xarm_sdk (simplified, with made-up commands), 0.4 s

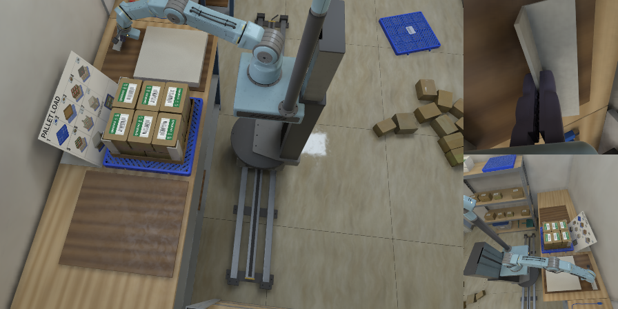R 805 -170 44, 35 0 -94, 94 1 35, 2. Base. Camera 105 976 1391, 4 -39 -92, -99 -12 0
arm.set_servo_cartesian([805.2, -169.6, 43.6, 159.3, 0.2, 90.6])
arm.set_gripper_position(22)
base.move(0.0, 0.0, 0.0)

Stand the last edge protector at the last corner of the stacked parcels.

arm.set_servo_cartesian([800.7, -169.6, 149.4, 159.3, 0.2, 90.6])
arm.set_gripper_position(0)
base.move(0.0, 0.1, 0.0)
